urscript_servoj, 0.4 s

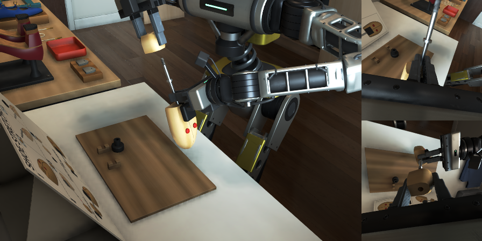R joints 111 26 -82 101 -62 80 -106, 374 16 1056, -3 39 -92, -8 92 39, 43. L joints 92 68 -107 125 144 -28 109, 360 73 925, 8 -91 -41, -100 -8 0, 7. Torso joints 324. Base. Camera 1029 693 1418, -63 -57 -53, -67 74 0
servoj([1.9339, 0.4564, -1.4329, 1.7630, -1.0746, 1.4000, -1.8543]) # right
rq_move(156) # right
servoj([1.6012, 1.1862, -1.8621, 2.1880, 2.5141, -0.4874, 1.8972]) # left
rq_move(239) # left
set_torso([0.324])
set_base([0.000, 0.000, 0.0000])

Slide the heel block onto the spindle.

servoj([1.9138, 0.4650, -1.4399, 1.8147, -1.0962, 1.3591, -1.8222]) # right
rq_move(179) # right
servoj([1.6032, 1.1865, -1.8623, 2.1888, 2.5132, -0.4877, 1.8993]) # left
rq_move(254) # left
